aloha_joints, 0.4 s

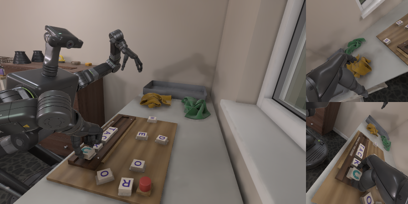R joints 137 72 -107 103 131 -76 -55, 470 -287 58, 0 1 -100, 10 99 1, 18, tips 15 24 124, 15 69 125, 6 45 63, -10 43 56, -22 42 51. L joints 140 69 -66 114 96 -108 46, 427 316 243, 0 0 -100, -100 0 0, 96, tips 15 12 123, 21 -106 124, 4 -106 125, -13 -107 122, -28 -104 102. Torso joints 98. Base. Camera 757 -692 412, -16 93 -34, 98 19 6
[2.444, 1.201, -1.152, 1.986, 1.682, -1.893, 0.797, 1.00, 0.015, 0.012, 0.123, 0.021, -0.106, 0.124, 0.004, -0.106, 0.125, -0.013, -0.107, 0.122, -0.028, -0.104, 0.102, 2.393, 1.254, -1.873, 1.797, 2.291, -1.326, -0.964, 0.19, 0.015, 0.024, 0.124, 0.015, 0.069, 0.125, 0.006, 0.045, 0.063, -0.010, 0.043, 0.056, -0.022, 0.042, 0.051, 0.098, 0.000, 0.000, 0.000]

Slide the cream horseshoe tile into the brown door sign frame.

[2.444, 1.202, -1.152, 1.986, 1.682, -1.894, 0.797, 1.00, 0.015, 0.012, 0.123, 0.021, -0.106, 0.124, 0.004, -0.106, 0.125, -0.013, -0.107, 0.122, -0.028, -0.104, 0.102, 2.372, 1.247, -1.871, 1.788, 2.301, -1.339, -1.015, 0.03, 0.017, 0.043, 0.119, 0.017, 0.051, 0.120, 0.006, 0.045, 0.063, -0.011, 0.042, 0.056, -0.022, 0.042, 0.051, 0.098, 0.000, 0.000, 0.000]
